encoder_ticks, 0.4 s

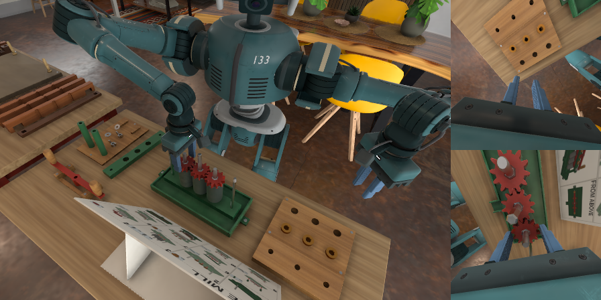R joints 118 25 -115 121 -73 68 6, 342 -65 944, 0 0 -100, 99 -15 0, 56. L joints 90 91 -67 125 103 -107 -18, 306 386 1029, 1 0 -100, -82 -58 -1, 27. Torso joints 358. Base. Camera 740 201 1475, -66 -24 -72, -38 92 5
3390,2331,745,3424,1214,2820,2115,56,3068,3081,1281,3472,3220,826,1838,27,358,0,0,2048

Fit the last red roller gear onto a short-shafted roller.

3390,2331,745,3424,1214,2820,2115,68,3068,3081,1281,3472,3220,826,1838,27,358,0,0,2048
